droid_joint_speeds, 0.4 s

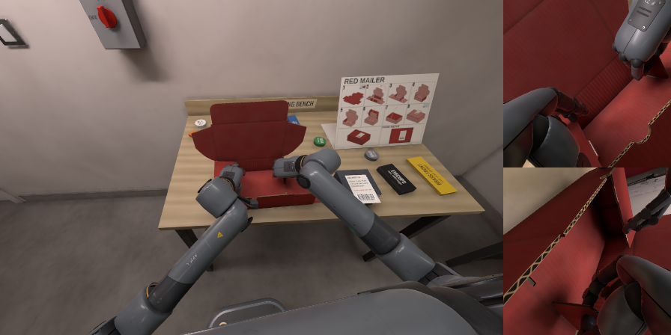R joints 2 38 -21 116 39 -55 -56, 555 -213 40, 54 -21 -81, 26 96 -8, 0, tips 18 32 106, 24 47 106, 6 45 63, -14 43 57. L joints 9 12 -48 113 -15 -71 38, 494 -30 75, 19 -5 -98, -94 29 -20, 96, tips 16 13 122, 29 -105 124, 6 -109 124, -18 -107 121. Torso joints 667. Base. Head -10 50. Camera 122 -13 618, 64 -11 -76, -17 -98 0

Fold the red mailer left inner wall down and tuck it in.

[0.00, 0.00, 0.00, 0.00, 0.00, 0.00, 0.00, 1.00, 0.000, 0.000, 0.000, 0.000, 0.000, 0.000, 0.000, 0.000, 0.000, 0.000, 0.000, 0.000, 0.10, 0.28, 0.11, 0.18, 0.70, 0.02, -0.53, 0.00, 0.000, 0.000, 0.000, 0.000, 0.000, 0.000, 0.000, 0.000, 0.000, 0.000, 0.000, 0.000, 0.001, 0.000, 0.000, 0.000, 0.00, 0.00]
